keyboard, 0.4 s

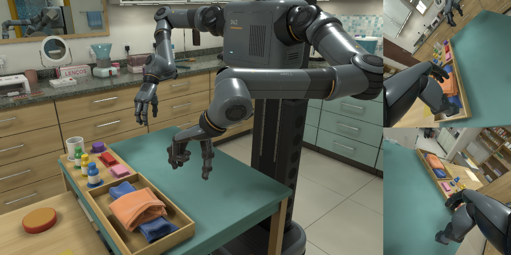R -178 413 1082, -1 100 0, -41 0 -91, 70, tips 17 3 123, 27 90 124, 6 90 124, -13 40 66. L -10 381 637, -11 99 -10, 78 2 -62, 70, tips 17 -3 124, 28 -90 125, 6 -90 124, -13 -40 67. Base. Camera 544, -1 39 92, 100 2 0

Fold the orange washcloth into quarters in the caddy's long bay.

R> x1 L> d71 r8 w25 i4 q15 l3 x1
